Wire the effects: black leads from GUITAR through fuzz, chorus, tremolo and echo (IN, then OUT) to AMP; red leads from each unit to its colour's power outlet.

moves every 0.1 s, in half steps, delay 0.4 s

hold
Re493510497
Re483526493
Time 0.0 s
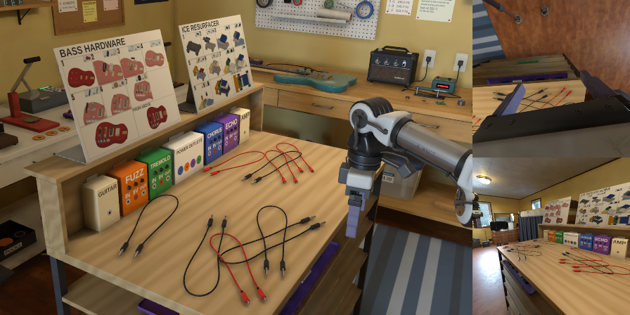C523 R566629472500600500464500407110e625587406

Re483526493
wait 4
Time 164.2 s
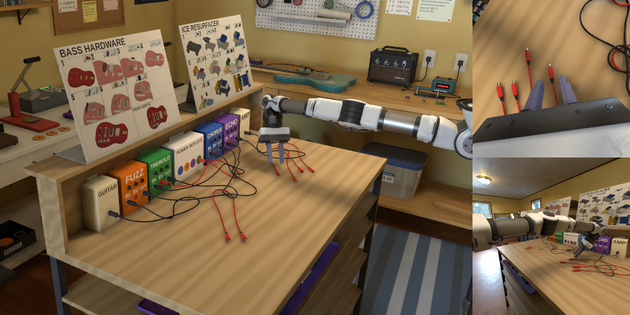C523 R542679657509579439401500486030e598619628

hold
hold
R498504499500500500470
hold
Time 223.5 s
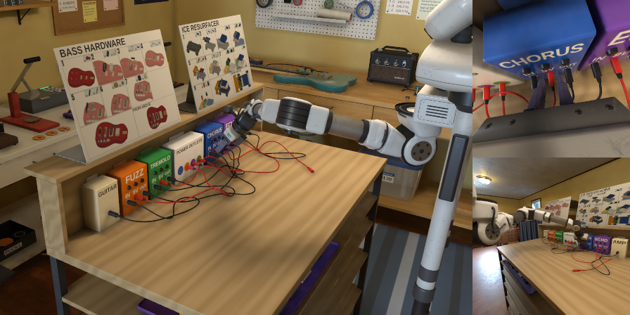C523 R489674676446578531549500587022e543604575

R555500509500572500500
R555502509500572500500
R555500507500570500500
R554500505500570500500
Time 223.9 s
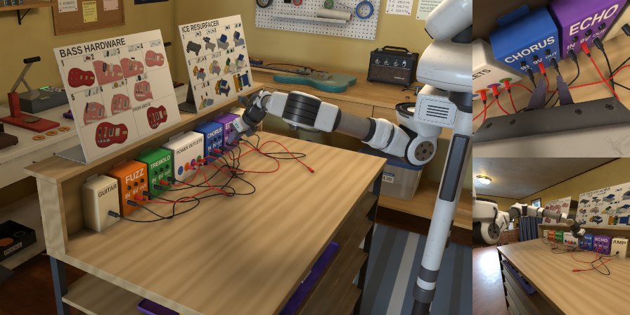C523 R501663674456578544571500570022e546596564

R557500504500572500500
R558502502500572500500
R556502501500572500500
R556502499500572500500
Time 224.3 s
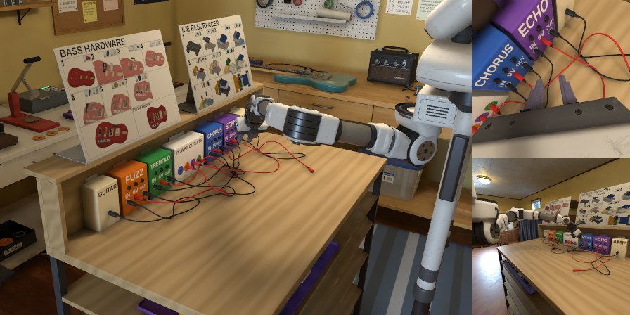C523 R513664675484578560597500526030e546604555

R555500496499572502500
R555500496499570502500
R553502496500570500500
R554502494500570500500
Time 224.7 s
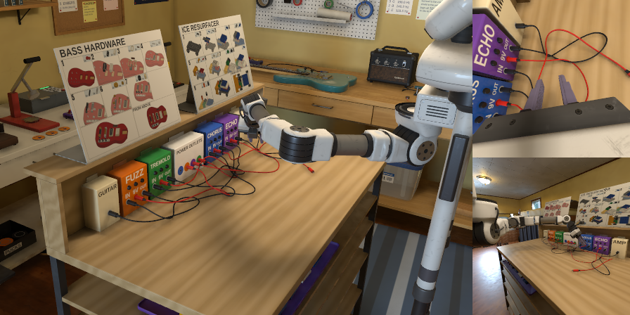C523 R525664676517578560596500474030e544618554

R552502493499570502500
R551500492499570502500
R549500492500572500500
R547502491500572500500
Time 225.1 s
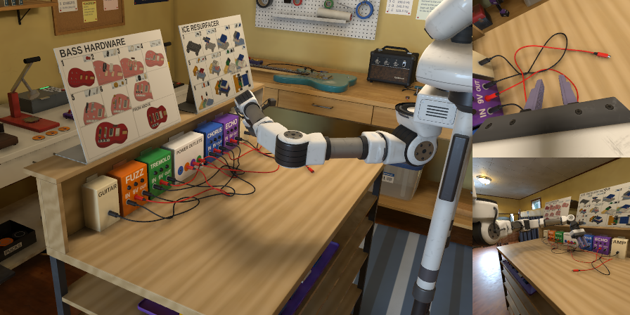C523 R537664675544578544570500429030e542625563

R547502491500570500500
R547502491499570502500
R545502490499570502500
R542502491499570502500
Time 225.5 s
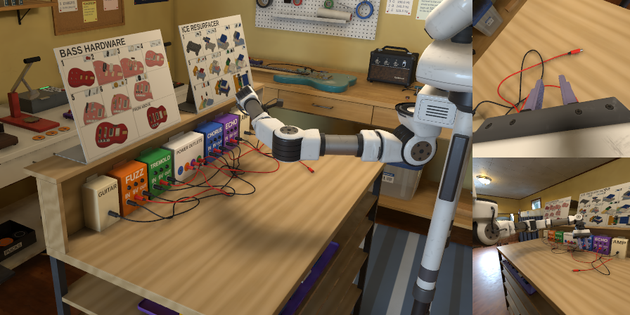C523 R547664673560579516525501403030e541626577

R542500491499570502500
R542500493500570500500
R540500492500570500500
R537502493499568502500e536336560
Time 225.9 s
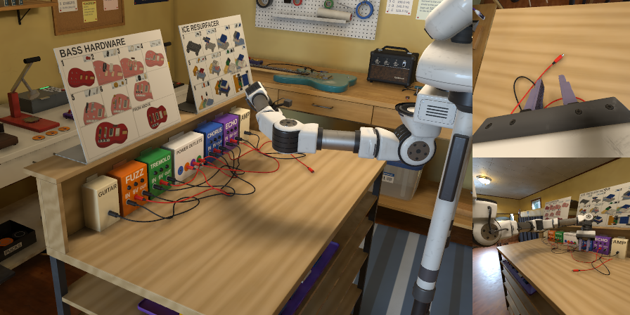C523 R557664671559579484474501404030e542626591

R537504493499568502500e543332558
R529514492499566502500e538404550
R525544497500554500500e518494540
R515562500501534498500e505526526
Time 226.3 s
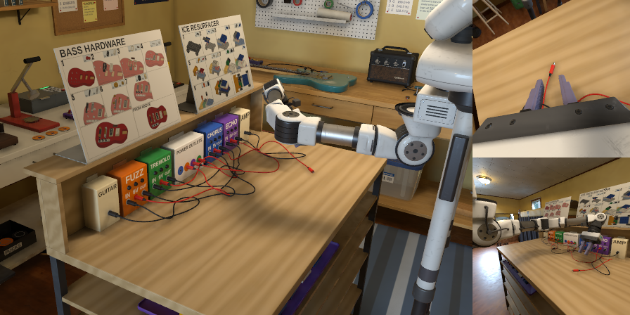C523 R566665670544579457429501429030e545623604

R507552499500516500500
R502532501
R500518500
R500512500
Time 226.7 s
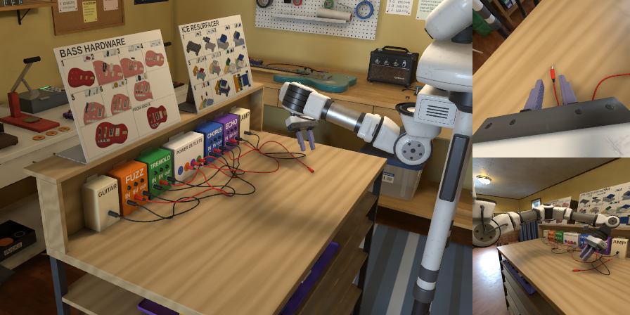C523 R572671669521579442406500465030e551603614

hold
hold
hold
hold
